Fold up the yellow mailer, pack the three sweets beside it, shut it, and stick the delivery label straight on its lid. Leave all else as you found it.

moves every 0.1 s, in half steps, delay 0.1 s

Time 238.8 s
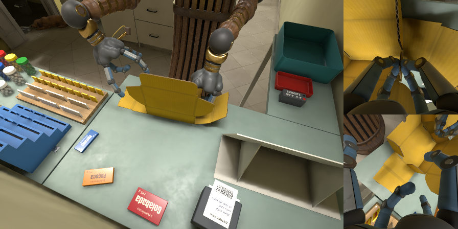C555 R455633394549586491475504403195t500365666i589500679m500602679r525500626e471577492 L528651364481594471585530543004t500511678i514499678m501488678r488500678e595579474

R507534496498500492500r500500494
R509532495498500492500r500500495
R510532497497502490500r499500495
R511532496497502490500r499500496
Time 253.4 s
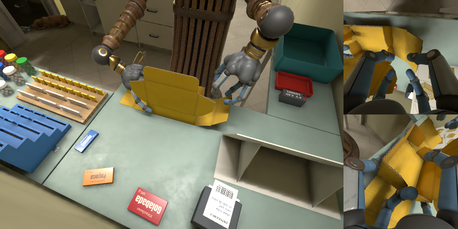C555 R483655390579556475468503405153t500430680i590500679m499602679r526500614e472577493 L552627363468594494584532543051t500536678i535500679m500465678r465500679e594579469

L503496503502500499500
hold
Lt500492501i506500499m500492500r506500501
Lt500491502m500493500
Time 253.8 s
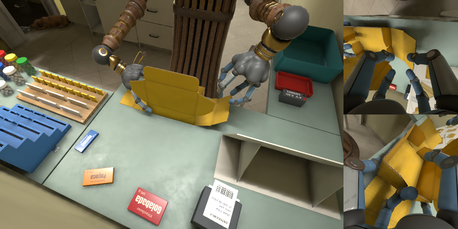C555 R483655390579556475468503405153t500430680i590500679m499602679r526500614e472577493 L554626363466594497584532543051t500536678i535500679m500465678r465500679e594579467

Lt500490501i507500499m500493500r514500494
Lt500492499i509500500m500491500r514500494
Li510500501m500491501r514500494
Li510500501m500491500r513500493
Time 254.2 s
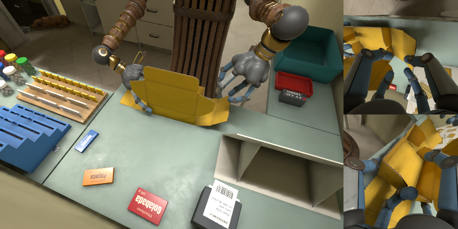C555 R483655390579556475468503405153t500430680i590500679m499602679r526500614e472577493 L554626363466594497584532543048t500525680i542500678m500457678r477500676e594579466

Li510500501m500490501r513500493
Li510500500m500490500r512500492
Li510500500m500490500r512500491
Li508500500m500492500r511500491
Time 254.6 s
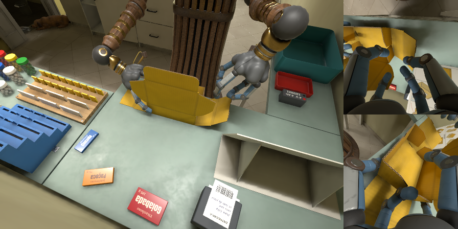C555 R483655390579556475468503405153t500430680i590500679m499602679r526500614e472577493 L554626363466594497584532543057t500522679i554500679m500446679r492500668e594579466

Lr511500491
Lr510500490
Lr510500490
Lr510500490
